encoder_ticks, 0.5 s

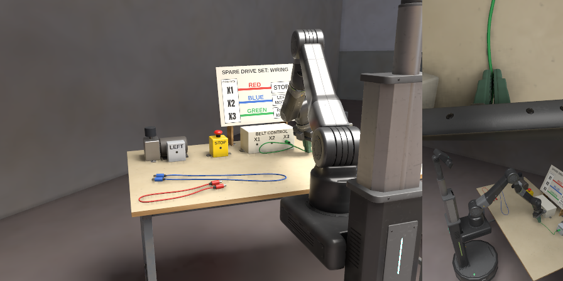R joints 12 55 80 -26 34 81, 638 -237 21, 18 -28 -94, -95 -31 -9, 3. Torso joints 453. Base. Camera -822 598 509, 94 -24 -26, -25 -97 -3
2184,2669,2962,1757,2431,2966,3,453,0,0,2048

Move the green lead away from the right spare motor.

2260,2599,3107,1727,2342,2919,0,453,0,0,2048
